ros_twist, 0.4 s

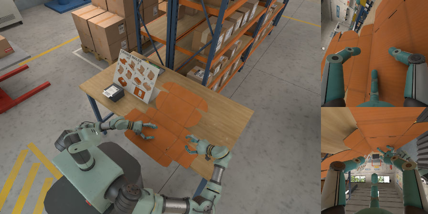R 529 -233 922, 7 86 -50, -83 33 45, 51, tips 0 -34 146, 29 16 146, -29 17 146. L 497 27 835, 55 -78 -30, -79 -37 -49, 75, tips 0 45 147, 39 -23 147, -40 -23 147. Base. Camera -48 -450 1952, 51 39 -76, 62 -78 1

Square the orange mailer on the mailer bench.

right_twist: {linear: {x: -0.033, y: 0.079, z: -0.025}, angular: {x: -0.62, y: -0.14, z: 0.33}}
right_gripper: {position: 0.055}
right_thumb: {thumb_x: 0.000, thumb_y: 0.000, thumb_z: 0.000}
right_index: {index_x: 0.000, index_y: 0.000, index_z: 0.000}
right_middle: {middle_x: 0.000, middle_y: 0.000, middle_z: 0.000}
left_twist: {linear: {x: 0.000, y: 0.001, z: 0.000}, angular: {x: 0.00, y: 0.00, z: 0.00}}
left_gripper: {position: 0.079}
left_thumb: {thumb_x: 0.000, thumb_y: 0.000, thumb_z: 0.000}
left_index: {index_x: 0.000, index_y: 0.000, index_z: 0.000}
left_middle: {middle_x: 0.000, middle_y: 0.000, middle_z: 0.000}
cmd_vel: {linear: {x: 0.000, y: 0.000}, angular: {z: 0.000}}
